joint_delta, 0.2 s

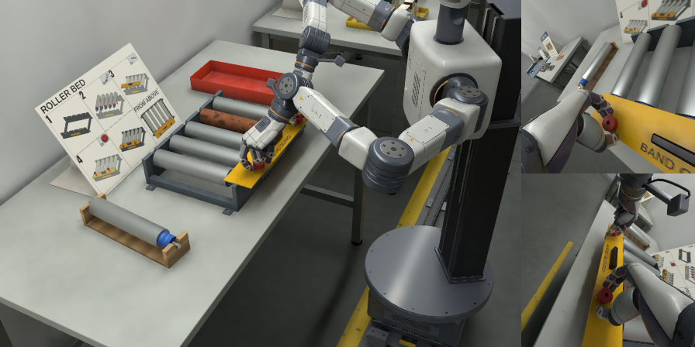R joints 117 31 -105 118 -97 52 -132, 469 7 111, 0 0 -100, 70 71 0, 36, tips 17 21 125, 24 73 125, 5 72 126, -9 40 60, -22 40 55. L joints 94 46 -82 106 59 -93 77, 594 212 111, -1 0 -100, -93 -36 0, 36, tips 14 -21 124, 24 -73 126, 6 -72 125, -9 -40 60, -22 -40 54. Torso joints 567. Base. Camera 629 1476 1032, -2 -80 -60, -100 7 -5

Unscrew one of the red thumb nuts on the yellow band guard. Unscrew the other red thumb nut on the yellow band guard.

R536442484522421616813503t499499500i500503500m501501500r500500501l500500501 L476557530507556642260499t501501500i500501500m500500500r500501503l500499503 B500500500
